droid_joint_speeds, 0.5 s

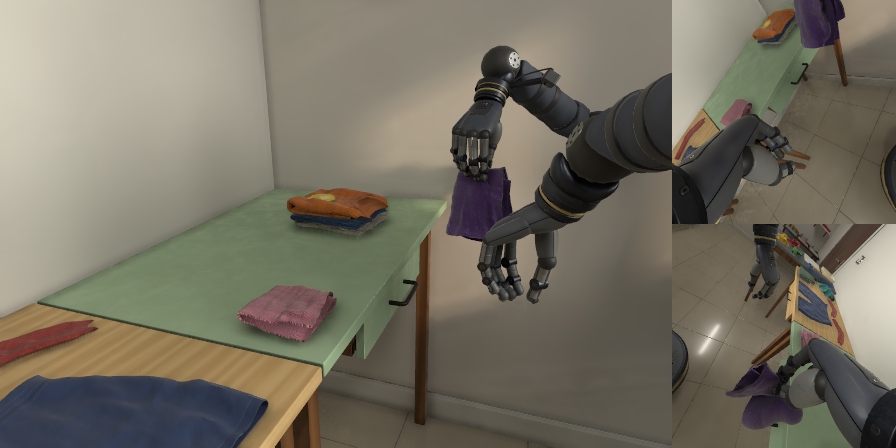R joints 54 36 -38 103 82 -88 -25, 511 -118 995, 0 1 -100, 24 97 1, 4, tips 16 35 125, 21 53 126, 9 54 127, -13 48 122, -27 49 109. L joints 103 62 -123 134 52 -49 55, 414 180 903, -7 4 -100, -86 51 8, 10, tips 15 -34 125, 21 -60 126, 4 -59 125, -13 -59 122, -28 -62 109. Torso joints 684. Base. Camera 404 823 1201, 38 -87 -31, -92 -39 -4

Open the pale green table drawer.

[0.04, 0.15, 0.11, -0.10, 0.11, -0.07, -0.11, 1.00, 0.000, 0.000, 0.000, 0.000, 0.000, 0.000, 0.000, 0.000, 0.000, 0.000, 0.000, 0.000, 0.000, 0.000, 0.000, 0.00, 0.00, 0.00, 0.00, 0.00, 0.00, 0.00, 0.90, 0.000, 0.000, 0.000, 0.000, 0.000, 0.000, 0.000, 0.000, 0.000, 0.000, 0.000, 0.000, 0.000, 0.000, 0.000, 0.000, 0.000, 0.000, 0.000]
